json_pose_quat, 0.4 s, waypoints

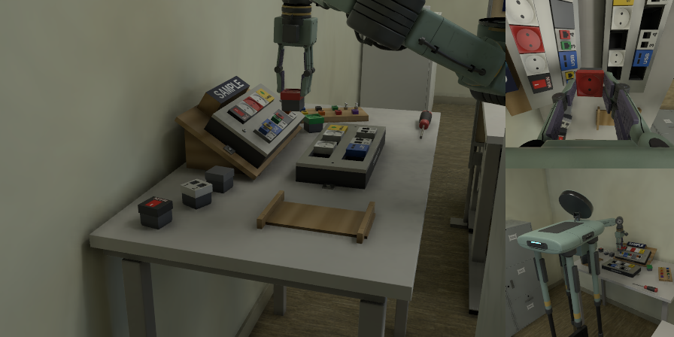R 653 -86 190, 3 0 -100, -99 15 -3, 44. Base. Camera 495 1167 464, 18 -92 -35, -98 -19 -1
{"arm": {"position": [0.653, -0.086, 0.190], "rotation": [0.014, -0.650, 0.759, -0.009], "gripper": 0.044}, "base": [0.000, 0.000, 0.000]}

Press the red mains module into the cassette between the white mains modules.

{"arm": {"position": [0.573, -0.142, 0.117], "rotation": [0.000, -0.655, 0.756, -0.001], "gripper": 0.033}}
